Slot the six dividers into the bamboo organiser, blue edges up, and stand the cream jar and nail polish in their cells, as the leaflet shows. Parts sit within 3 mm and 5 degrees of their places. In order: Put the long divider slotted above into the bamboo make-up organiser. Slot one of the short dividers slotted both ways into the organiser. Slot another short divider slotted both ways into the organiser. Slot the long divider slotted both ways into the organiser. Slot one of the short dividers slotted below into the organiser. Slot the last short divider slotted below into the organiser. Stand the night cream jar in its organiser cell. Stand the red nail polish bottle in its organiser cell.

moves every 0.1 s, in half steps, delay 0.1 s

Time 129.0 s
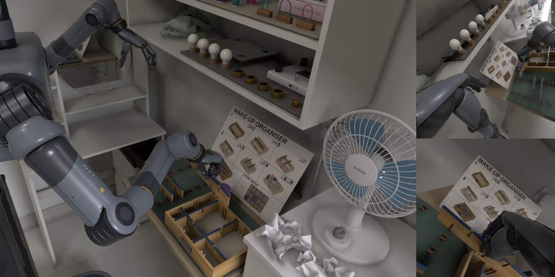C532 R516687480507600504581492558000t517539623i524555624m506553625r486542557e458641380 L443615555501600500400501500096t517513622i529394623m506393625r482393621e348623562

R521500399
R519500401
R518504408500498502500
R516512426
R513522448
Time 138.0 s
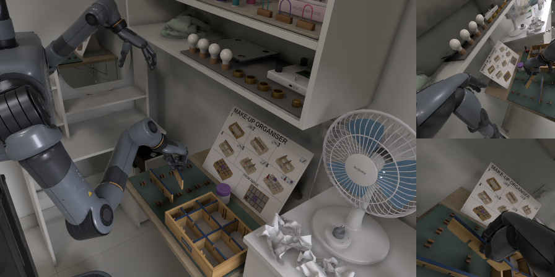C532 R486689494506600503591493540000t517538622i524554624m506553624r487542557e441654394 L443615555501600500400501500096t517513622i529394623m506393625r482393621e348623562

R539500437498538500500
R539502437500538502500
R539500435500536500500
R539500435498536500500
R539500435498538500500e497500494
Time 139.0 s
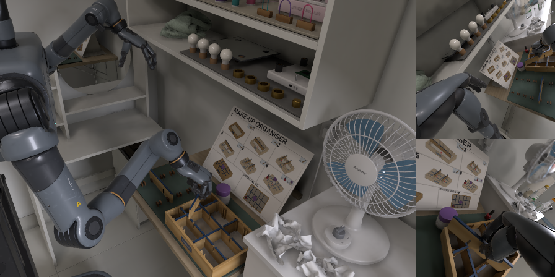C532 R508689458505600498595495470000t517538622i524554624m506553624r486542557e437655389 L443615555501600500400501500096t517513622i529394623m506393625r482393621e348623562

R539500435500538498500
R539500437500538498500e510496503
R539500437498536498500e516494502
R539500435498536498500
R537502436498538500500
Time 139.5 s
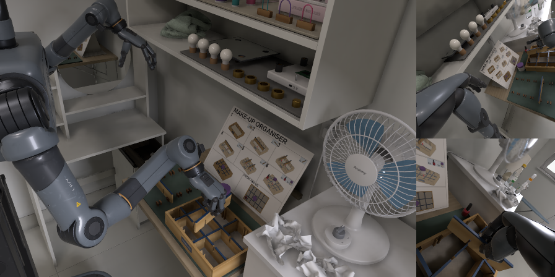C532 R519689441505600496579494440000t517538622i524554624m506553624r486542557e439655390 L443615555501600500400501500096t517513622i529394623m506393625r482393621e348623562

R536504442498534500500
R531510452500528498500
R519516468500518498500
R508518485500510500500
R504514496
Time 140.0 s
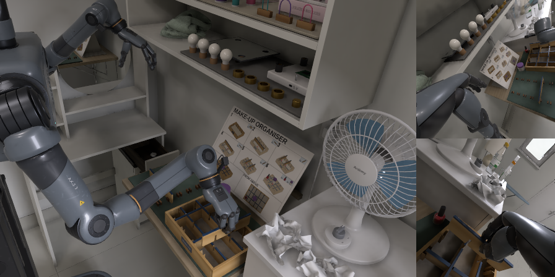C532 R528691427504600495559493420000t517538622i524554624m506553624r486542557e442654392 L443615555501600500400501500096t517513622i529394623m506393625r482393621e348623562

R500508500
R498504500498500498500t502521491
hold
R500500500
hold
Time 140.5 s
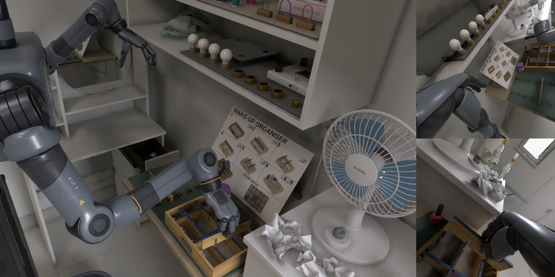C532 R528693427504600494558492419000t517538622i524554624m506553624r486542557e442654393 L443615555501600500400501500096t517513622i529394623m506393625r482393621e348623562

hold
R498502502500492500500
R496504504498484500500
R496512502496486500500
R496520502
R498526500500498500500
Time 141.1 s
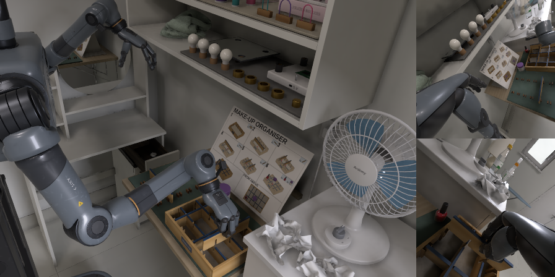C532 R528694427505600493564491424000t517538622i524554624m506553624r486542557e441654391 L443615555501600500400501500096t517513622i529394623m506393625r482393621e348623562

R500528500e499500494
R500528500
R500526500
R498526500
R500526500
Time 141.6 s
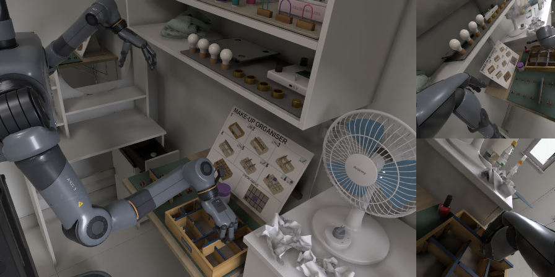C532 R528702427505600492565491424000t517538622i524554624m506553624r486542557e440654391 L443615555501600500400501500096t517513622i529394623m506393625r482393621e348623562

R500526500
R500522500
R500516500
R500510500
hold
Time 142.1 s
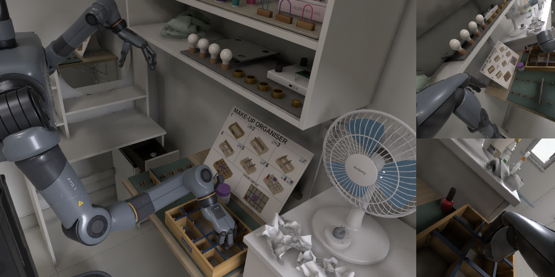C532 R528708427505600492565491424000t517538622i524554624m506553624r486542557e440654392 L443615555501600500400501500096t517513622i529394623m506393625r482393621e348623562

hold
hold
Rt501516494i499490496m500491495
R500500500t500505499i500497499m500497499
Rt500499500i500501500m500501500
Rt500499500i500501500
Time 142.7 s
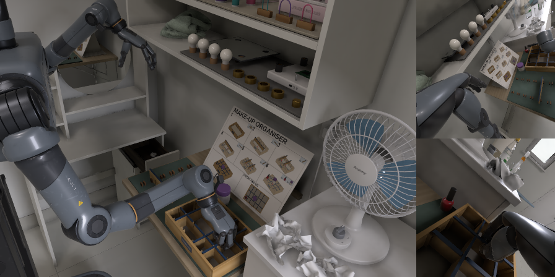C532 R528708427505600493565491424000t517537623i524555624m506553624r486542557e440654392 L443615555501600500400501500096t517513622i529394623m506393625r482393621e348623562

Rt500499500i500502500m500502500
R500498500t500498500i500502500m500502500
R500488500t500494500i501507500m500508500r500499501
R500474500t500490500i501510500m500512500r500499505
R496454502500498500500t500492500m500510500r500498506
R491440509500492500500t500496500r500498506
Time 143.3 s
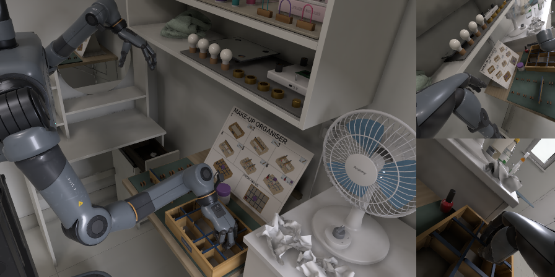C532 R528706427505600493565491424014t517531623i525562624m506561624r487541558e440654392 L443615555501600500400501500096t517513622i529394623m506393625r482393621e348623562

R475450529500482500500r500499505e494500485
R461466550500472502500
R454484559500466502500r500501502
R450496562500464502500
R451500564502464502500r500500501
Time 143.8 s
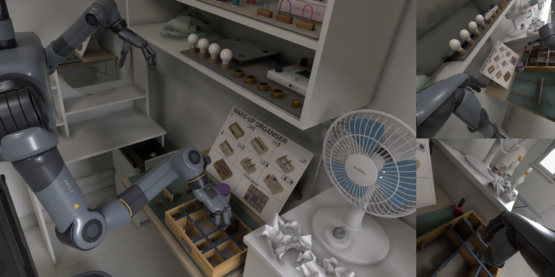C532 R520695437505600494578492438024t517527623i525567625m506567624r487540566e437655388 L443615555501600500400501500096t517513622i529394623m506393625r482393621e348623562

R451500564502464502500
R451498564502464502500e491500489
R450500562502464502500
R450500562502462502500
R450500562500464502500
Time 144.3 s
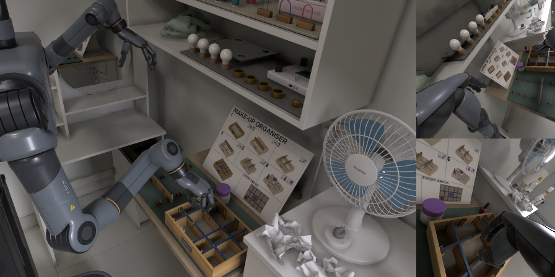C532 R506695454506600497595494469024t517527623i525567625m506567624r487540567e433656386 L443615555501600500400501500096t517513622i529394623m506393625r482393621e348623562

R452500561502464500500
R453498563502464500500e504500498
R450500562502464500500e508498501
R451500564502464500500
R451500564502462502500
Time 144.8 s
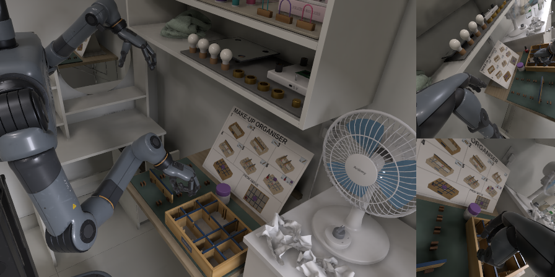C532 R492695471506600499600494503024t517527623i525567625m506567624r487540567e433656386 L443615555501600500400501500096t517513622i529394623m506393625r482393621e348623562

R451498564502462500500
R450498562502464500500
R450500562502464500500
R450502562502464500500e518496516
R452504559502466500500
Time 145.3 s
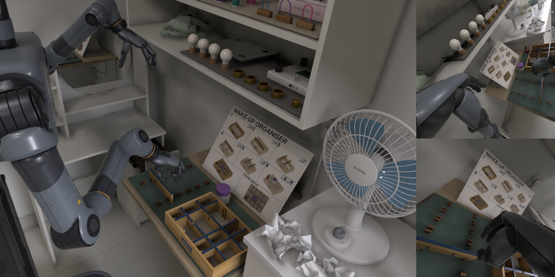C532 R478695488506600502593494537024t517527623i525567625m506567624r487540567e435656390 L443615555501600500400501500096t517513622i529394623m506393625r482393621e348623562

R461516550502470500500
R470526537502478500500
R482528522500488500500
R493522509500494500500
R500514502
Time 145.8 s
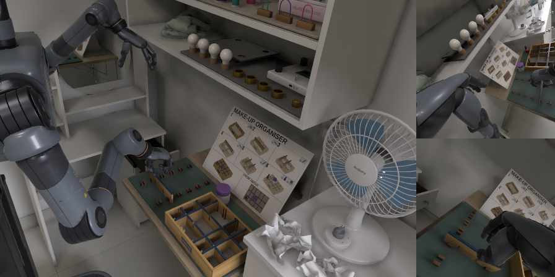C532 R469700500506600504582493557024t517527623i525567625m506567624r487540567e437656394 L443615555501600500400501500096t517513622i529394623m506393625r482393621e348623562

R502508498
R500504498
hold
R500500500
hold
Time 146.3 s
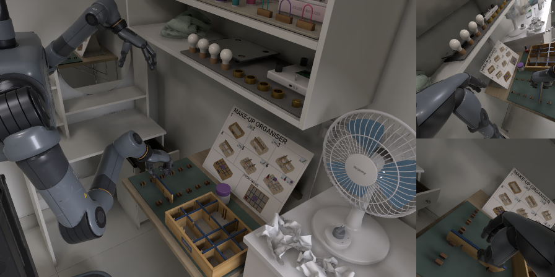C532 R469702500506600504581493558024t517527623i525567625m506567624r487540567e437656394 L443615555501600500400501500096t517513622i529394623m506393625r482393621e348623562

hold
R500508500t500504500i500495500m500495500
R498520498
R498530498500500498500t500503501m500495500
R498532500t500503501i500495500m500495500
R498528500t500503500i500495500m500495500
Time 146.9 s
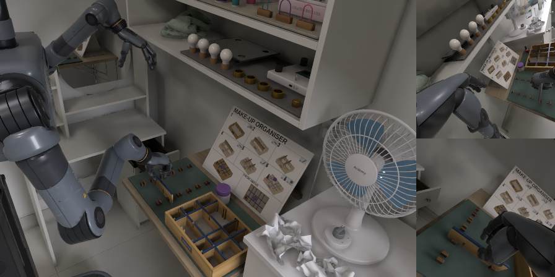C532 R469705500506600504581493558016t517530623i525563625m506563625r487540567e436656394 L443615555501600500400501500096t517513622i529394623m506393625r482393621e348623562

R500520500t500505500i500495500m500495500
R500512500t500505500i500495500m500495500
R500508498t500505500i500495500m500495500
Rt500505500i499495500m500495500
Rt500502499i500499499m500499499
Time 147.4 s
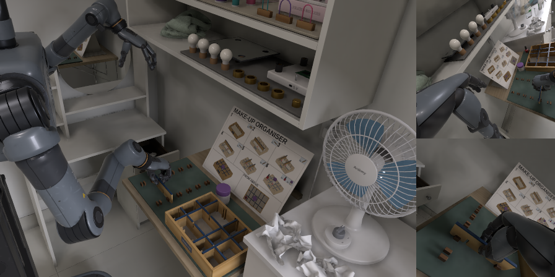C532 R469711500507600504581492558004t517535624i524556625m506556625r487540567e435656395 L443615555501600500400501500096t517513622i529394623m506393625r482393621e348623562

Rt501511496i500495498m500496497r500500499
R500502500t502520492i499491496m500492495r500500497
Rt503526489i499488495m500488494
R500498500t503524490r500500497
R500486500i499487495m500488494r500500497e508498497
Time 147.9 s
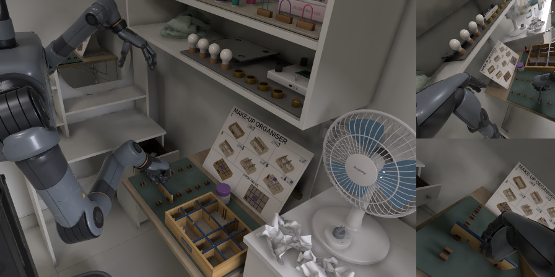C532 R469711500507600504581492558000t516538623i524554625m506554624r487540564e435656395 L443615555501600500400501500096t517513622i529394623m506393625r482393621e348623562

R500472500r500500497e510496497
R500452500r500500497e508496497
R500432500e510496497
R502422496500498500500t504524490i499487494r500501497
R507426491500492500500
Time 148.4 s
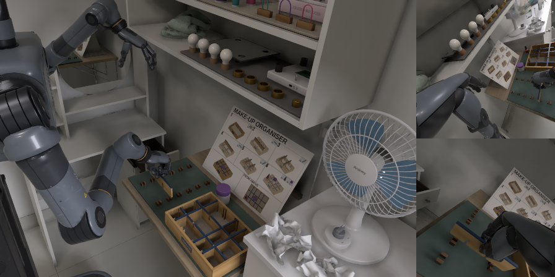C532 R468701500507600504581492558000t516538623i524554625m506554624r487540560e437656394 L443615555501600500400501500096t517513622i529394623m506393625r482393621e348623562

R520448478498480500500
R530470465498470500500r500501498
R536486458498464502500
R534494458498464502500
R534498458500464500500
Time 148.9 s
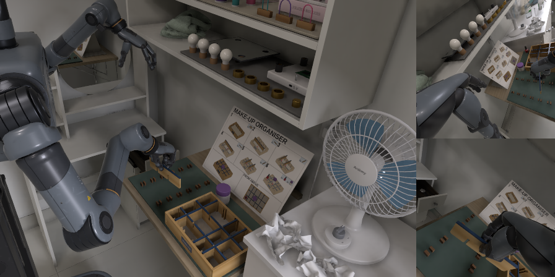C532 R474689493505600504567493574000t516538623i524554624m506554624r487542557e445651384 L443615555501600500400501500096t517513622i529394623m506393625r482393621e348623562

R534500460500464500500
R536500458498462500500
R534498458498462502500
R536500458500464502500e550430456
R536500458500464502500e546428465
